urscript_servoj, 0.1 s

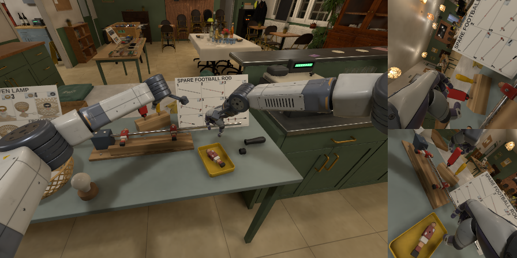R joints 110 22 -125 79 103 -32 11, 675 -64 167, 6 -6 -100, 75 67 0, 28, tips 15 17 124, 15 77 126, 6 43 74, -10 40 66, -21 39 60. L joints 84 26 -78 74 25 -75 43, 774 200 241, 31 43 -85, -95 6 -31, 23, tips 18 -22 117, 16 -76 121, 5 -44 89, -10 -38 76, -21 -37 64. Torso joints 722. Base. Head 2 38. Camera 136 3 596, 79 3 -62, 4 -100 0
servoj([1.9263, 0.3858, -2.1901, 1.3833, 1.7964, -0.5583, 0.1975]) # right
rq_move(180) # right
set_thumb([0.015, 0.017, 0.124]) # right
set_index([0.015, 0.077, 0.126]) # right
set_middle([0.006, 0.043, 0.074]) # right
set_ring([-0.010, 0.040, 0.066]) # right
set_little([-0.021, 0.039, 0.060]) # right
servoj([1.4580, 0.4479, -1.3535, 1.2916, 0.4335, -1.3087, 0.7485]) # left
rq_move(193) # left
set_thumb([0.018, -0.022, 0.117]) # left
set_index([0.016, -0.076, 0.121]) # left
set_middle([0.005, -0.044, 0.089]) # left
set_ring([-0.010, -0.038, 0.076]) # left
set_little([-0.021, -0.037, 0.064]) # left
set_torso([0.722])
set_base([0.000, 0.000, 0.0000])
set_head([0.0353, 0.6647])

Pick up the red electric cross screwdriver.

rq_move(181) # right
set_thumb([0.016, 0.017, 0.125]) # right
set_middle([0.006, 0.043, 0.073]) # right
servoj([1.4593, 0.4474, -1.3525, 1.2912, 0.4344, -1.3097, 0.7470]) # left
rq_move(13) # left
set_thumb([0.016, 0.010, 0.124]) # left
set_index([0.019, -0.103, 0.125]) # left
set_middle([0.004, -0.099, 0.125]) # left
set_ring([-0.013, -0.093, 0.123]) # left
set_little([-0.026, -0.079, 0.107]) # left
set_base([0.000, 0.000, -0.0005])
